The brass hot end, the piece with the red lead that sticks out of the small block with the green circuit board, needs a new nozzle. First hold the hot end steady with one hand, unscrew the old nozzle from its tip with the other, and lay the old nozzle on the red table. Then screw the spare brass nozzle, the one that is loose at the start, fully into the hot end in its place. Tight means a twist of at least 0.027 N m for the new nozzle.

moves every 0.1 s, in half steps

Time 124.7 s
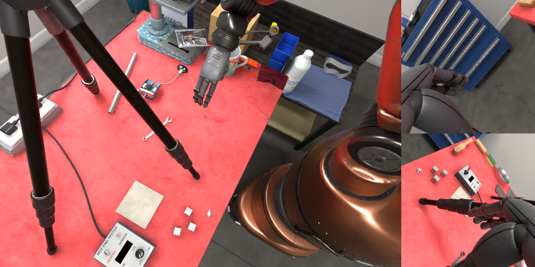C565 R517614332500600501449500414081t513490603i518589604m503590605r489590602e563518312 L541611160499600500550501586080t513510603i518411604m503411605r489410602e623535206

hold
Rm500499500
Ri498500500m500484499r500491501
Ri496500500m500463488r500464495
Ri496500500m501452468r502446473
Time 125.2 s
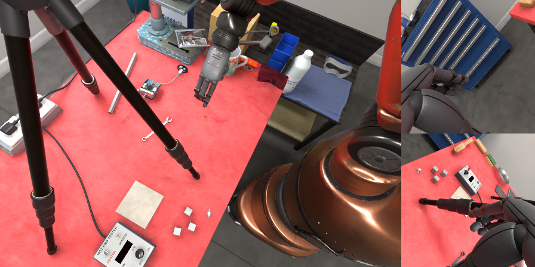C565 R517614332500600501449500414079t513490603i516589604m503573604r489578603e563518312 L541611160499600500550501586080t513510603i518411604m503411605r489410602e623535206

Ri497500500m502463463r502455456
Rm502482472r502478459
Rr501496477
Rm500498494
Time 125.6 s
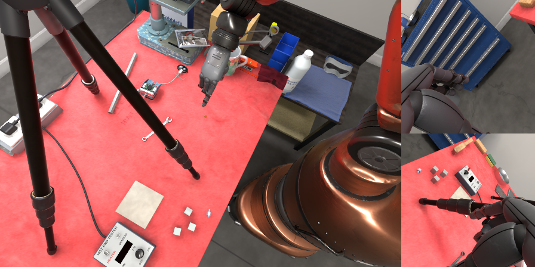C565 R517614332500600501449500414061t513489603i513589604m505537567r491534558e563518312 L541611160499600500550501586080t513510603i518411604m503411605r489410602e623535206

Rt500501500i500499500m500500495r500500497
R507508498500508490500t500508501i499491500 L502502511500510503500
R515524493500520476500t500512496i500488495 L502504528504526508500
R522536494502532467500t500515490i500485488 L503506544507542510500
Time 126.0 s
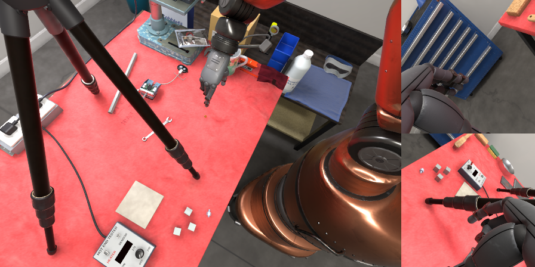C565 R520617332512599500441507419045t513499603i513577602m505537562r491534555e562518312 L541612164496600502561501579080t513510603i518411604m503411605r489410602e625534206

R526540494504538461500t500513487i500488487 L503510557508554513500
R529542494506542458500t500510490i500490492 L505514565507560518500
R530544497509548457500t501511494i501490497 L505514568507564520500
R533546499512552457500t500506500i500497499 L504514570505566521500
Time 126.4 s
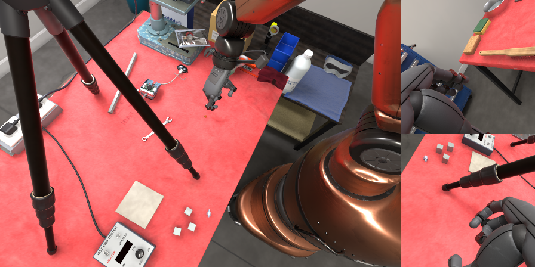C565 R526626331538592497425529440027t513511591i513565592m505537562r491534555e559520313 L542614177487599510587507549080t513510603i518411604m503411605r489410602e635532197

R533544499516554457500t501516496i502485495m500500498r500500498 L504514570504564522500
R532544501519556460500t500503499i500498500m500500501r501500500 L503514571502564524500
R529542504521560464500m500500501r500500501 L503514571501564526500
R528542506524562468500i499503502m500500501r500500501 L504512570499564529500
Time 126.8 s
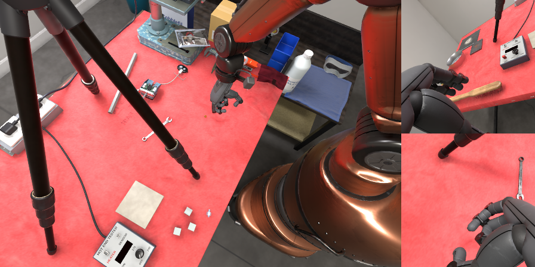C565 R535636331562577484422561485017t514519590i514560591m505536563r492534555e555523313 L542618195476595520597525497080t513510603i518411604m503411605r489410602e646547178

R525542506527560473500t500506498i501491497m500500498r500500499 L504510570498562530500
R518542513530554482500t500500501i500501500m500500499r500501500 L504510570496562532500
R506542522532546494500t500499501m500500501r500500501 L502512568494560532500
R495542531535534506500t500496501m500500501r500500501 L503512567491558536500
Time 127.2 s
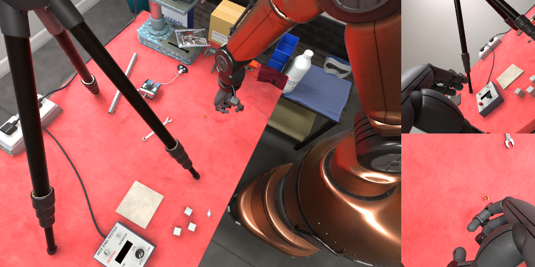C565 R537646334562575477431566529016t514519591i514560591m505536562r492534556e549527311 L543620210465589529577545455080t513510603i518411604m503411605r489410602e651583166

R485540538535520516500 L504512570490558537500
R477536538534512522500 L504514570487558538500
R471532536530510527500 L504514570486556537500
R469530529525508530500 L504514570485552538500
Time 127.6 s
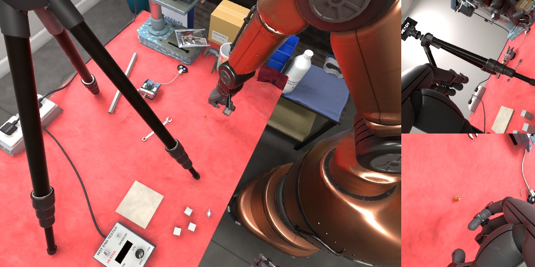C565 R531654343546588491425544550018t514518590i514561591m505536562r492534556e546530312 L543623225455581538536555425080t513510603i518411604m503411605r489410602e645607170

R468526524521506533500 L504514570483550540500e460534528
R467522518515506533500 L503514564482546539500e460506521
R465520511512504534500 L502512558484542535500e463500520
R466520505508504533500 L502510551485536531500e467490515
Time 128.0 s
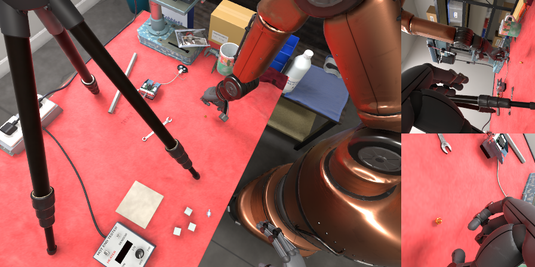C565 R524659346526597500420521556018t514518590i514561591m505536562r492534556e548534323 L543625238448573544498550414080t513510603i518411604m503411605r489410602e637611176

R472520502504502532500 L502510551487530528500e470482510
R476522500500500530500 L503510547490522520500e476484510
R480522500498500526500 L502506541495512511500
R486516499499502519500 L500504527496504505500
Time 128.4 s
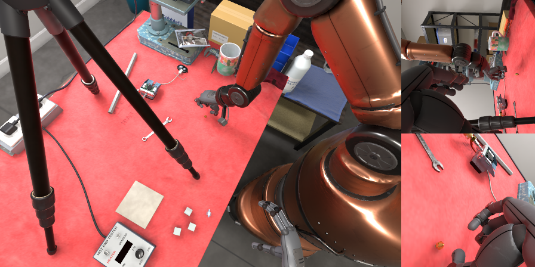C565 R518664346502600500418501557018t514518590i514561591m505536562r492534556e548542332 L544627249445569548475541412080t513510603i518411604m503411605r489410602e631608178

R496508499 L500502510
R501502498499500502500
L501500498
Rt500501500i500499500
